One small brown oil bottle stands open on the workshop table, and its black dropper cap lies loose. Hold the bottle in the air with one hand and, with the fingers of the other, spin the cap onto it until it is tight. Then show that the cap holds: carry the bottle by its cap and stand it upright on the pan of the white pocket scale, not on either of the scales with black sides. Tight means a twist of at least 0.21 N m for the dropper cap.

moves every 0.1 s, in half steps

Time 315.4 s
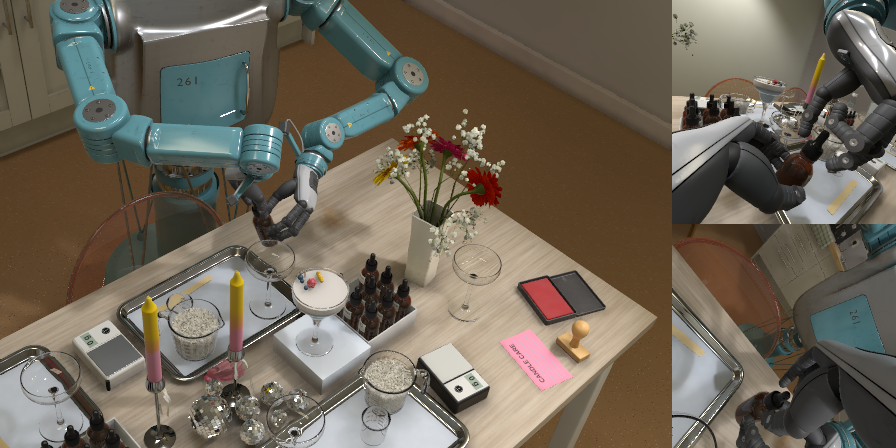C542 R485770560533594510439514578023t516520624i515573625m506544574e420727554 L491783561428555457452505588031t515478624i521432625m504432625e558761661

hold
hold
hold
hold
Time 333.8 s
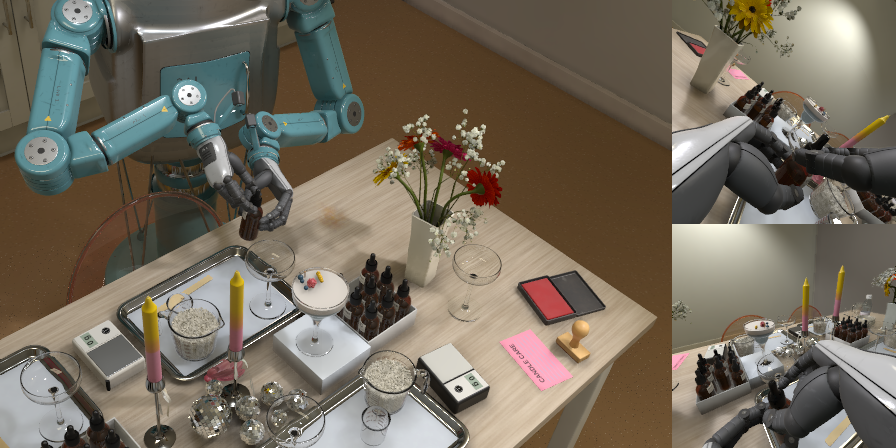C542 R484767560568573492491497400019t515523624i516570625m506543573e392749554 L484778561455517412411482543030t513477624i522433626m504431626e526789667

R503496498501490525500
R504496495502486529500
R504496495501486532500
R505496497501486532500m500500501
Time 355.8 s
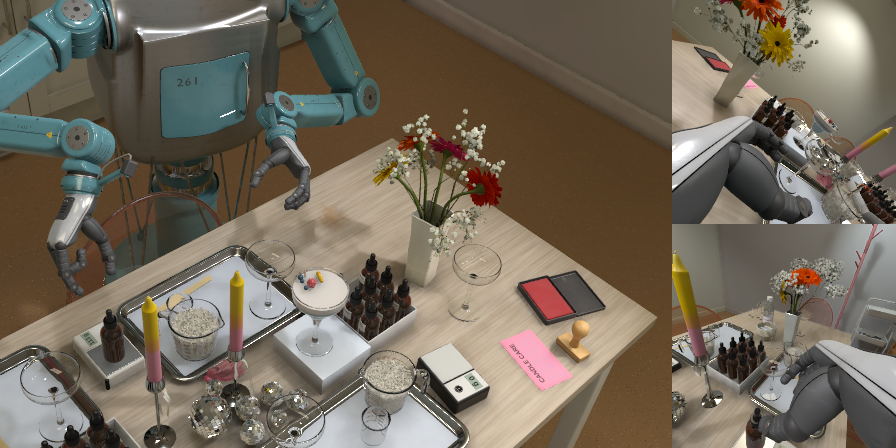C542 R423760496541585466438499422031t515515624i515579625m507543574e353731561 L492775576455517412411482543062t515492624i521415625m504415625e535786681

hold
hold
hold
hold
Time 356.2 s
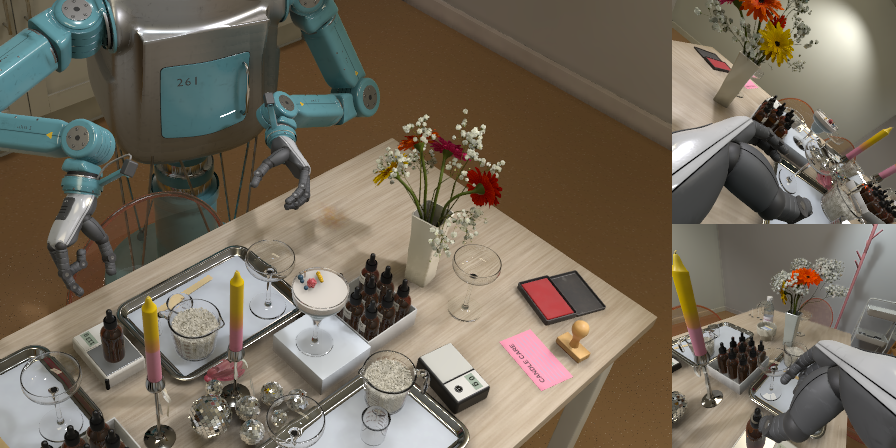C542 R423760496541585466438499421031t515515624i515579625m507543574e353731561 L492775576455517412411482543062t515492624i521415625m504415625e535786681

hold
hold
hold
hold
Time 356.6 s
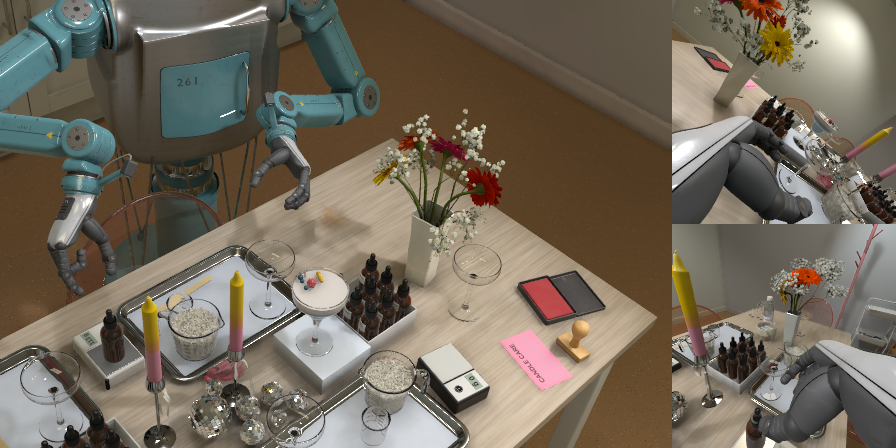C542 R423760496541585466438499421031t515515624i515579625m507543574e353731561 L492775576455517412411482543062t515492624i521415625m504415625e535786681

hold
hold
hold
hold
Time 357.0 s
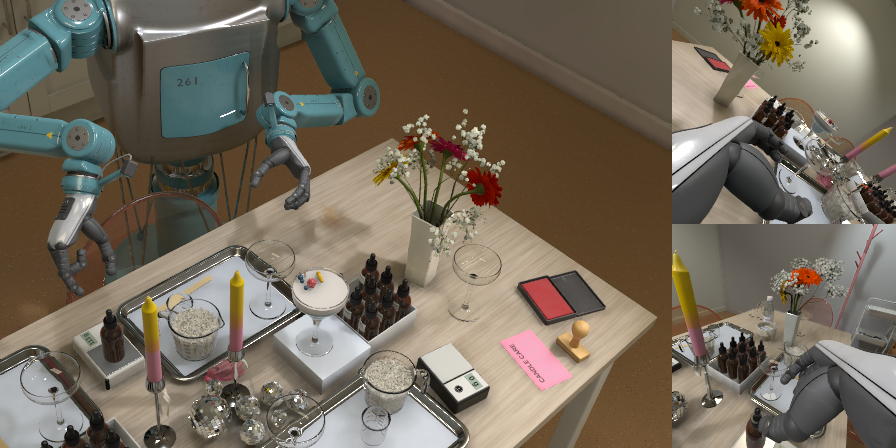C542 R423760496541585466438499421031t515515624i515579625m507543574e353731561 L492775576455517412411482543062t515492624i521415625m504415625e535786681

hold
hold
hold
hold
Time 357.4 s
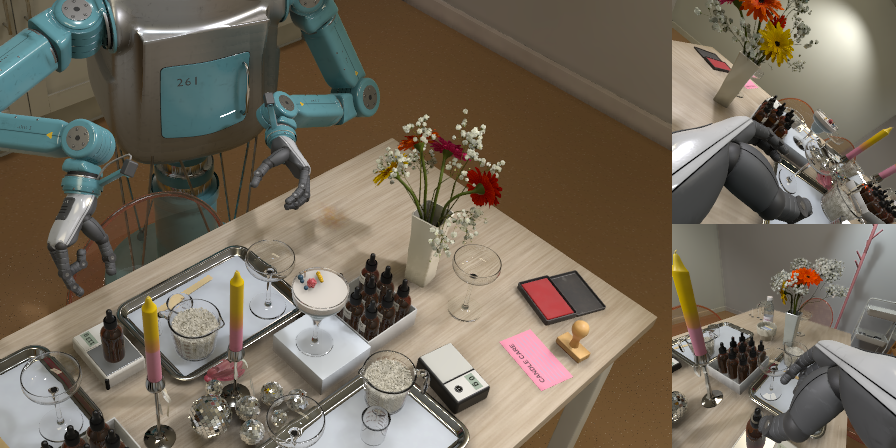C542 R423760496541585466438499421031t515515624i515579625m507543574e353731561 L492775576455517412411482543062t515492624i521415625m504415625e535786681

done
